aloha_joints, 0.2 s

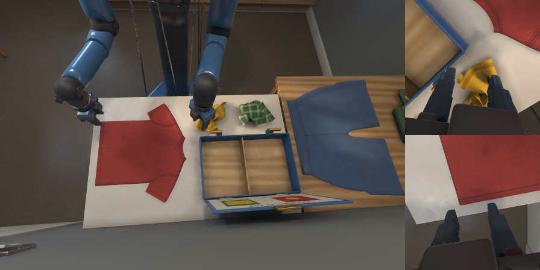R joints 2 -5 111 0 -107 -100, 401 -228 139, 0 0 -100, 99 14 0, 40. L joints -6 -12 123 -1 -103 -39, 380 190 169, 14 0 -99, -69 -71 -10, 45. Torso joints 789. Base. Camera 695 173 947, -32 4 -95, -10 99 7
[-0.097, -0.211, 2.151, -0.017, -1.798, -0.686, 0.48, 0.040, -0.085, 1.942, 0.002, -1.859, -1.748, 0.43, 0.789, 0.000, 0.000, 0.000]

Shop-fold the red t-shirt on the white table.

[-0.216, -0.228, 2.136, -0.017, -1.810, -0.707, 0.48, 0.052, -0.091, 1.931, 0.001, -1.843, -1.769, 0.43, 0.789, 0.000, 0.000, 0.000]
